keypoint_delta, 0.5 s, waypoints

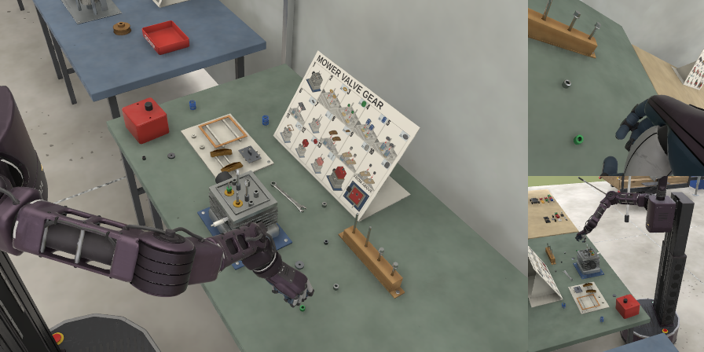R 69 1002 637, -1 100 -1, 96 1 -27, 12, tips 14 22 90, 15 57 91, 6 36 63, -8 34 55, -18 33 50. Base. Camera 1080, 1 70 71, 100 -1 0

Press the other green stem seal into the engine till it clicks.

R526529495497500503506500501t500500500m500500500r500500500l500500500 B500500500
